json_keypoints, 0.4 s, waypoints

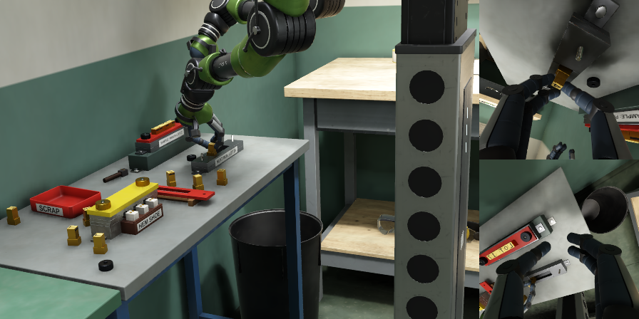R 588 -319 155, 12 5 -99, -41 -91 -9, 25, tips 0 -22 145, 12 21 147, -12 21 147. L 462 -108 58, -5 -56 -83, 94 25 -22, 4, tips 0 12 145, 12 -15 146, -12 -4 146. Base. Camera -311 1343 519, 41 -86 -30, -91 -41 -6
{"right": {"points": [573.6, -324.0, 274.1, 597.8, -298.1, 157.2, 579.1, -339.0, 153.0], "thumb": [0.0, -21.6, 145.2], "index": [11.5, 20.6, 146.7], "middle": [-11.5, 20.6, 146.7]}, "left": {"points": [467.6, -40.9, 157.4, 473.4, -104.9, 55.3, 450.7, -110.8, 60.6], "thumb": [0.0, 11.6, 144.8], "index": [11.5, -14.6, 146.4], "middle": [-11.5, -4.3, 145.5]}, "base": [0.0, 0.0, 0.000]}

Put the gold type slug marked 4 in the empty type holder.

{"right": {"points": [573.6, -324.1, 273.9, 597.9, -298.2, 157.1, 579.1, -339.3, 152.9], "thumb": [0.0, -21.9, 145.2], "index": [11.5, 21.0, 146.8], "middle": [-11.5, 21.0, 146.8]}, "left": {"points": [484.1, -36.2, 147.7, 476.0, -101.4, 46.8, 457.5, -105.7, 53.1], "thumb": [0.0, 5.4, 142.2], "index": [11.5, -7.3, 143.8], "middle": [-11.5, -3.1, 145.1]}, "base": [0.1, -0.1, 0.000]}
